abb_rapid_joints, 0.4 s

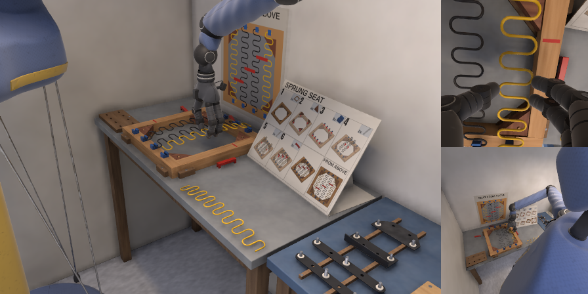R joints 81 60 -111 120 -67 -18 -101, 549 -358 101, -1 0 -100, -37 -93 0, 44, tips 0 -33 176, 15 34 178, -15 33 178. Torso joints 885. Base. Camera -541 -1128 696, 75 49 -45, 55 -84 0
MoveAbsJ [81.2,60.4,-111.2,120.4,-66.9,-18.0,-101.1], vmax, fine, tool0;
g_MoveTo 44.4;
Set_thumb [0.0,-33.3,176.5];
Set_index [15.2,33.9,177.7];
Set_middle [-15.2,33.3,178.0];
Set_torso [885.1];
Set_base [0.0,0.0,0.0];

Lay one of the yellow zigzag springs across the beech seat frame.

MoveAbsJ [81.6,60.2,-112.5,120.4,-65.9,-18.8,-100.8], vmax, fine, tool0;
g_MoveTo 29.8;
Set_thumb [0.0,-22.9,174.2];
Set_index [15.2,26.1,175.9];
Set_middle [-15.2,25.2,176.3];
Set_torso [886.0];
Set_base [0.1,-0.1,0.0];
